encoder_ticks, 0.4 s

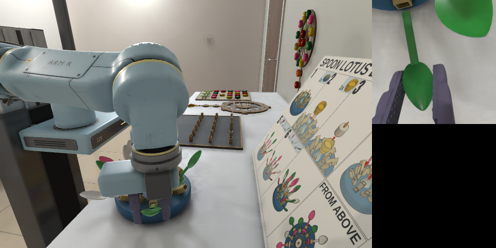R joints 67 81 79 60 139 -105 -86, 563 -431 82, -2 4 -100, 93 36 0, 31. Torso joints 519. Camera 663 -674 315, -21 92 -33, 98 21 -4
2812,2964,2952,2735,3625,852,1070,31,519

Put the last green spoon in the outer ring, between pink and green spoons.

2829,2964,2948,2783,3614,874,1088,31,519
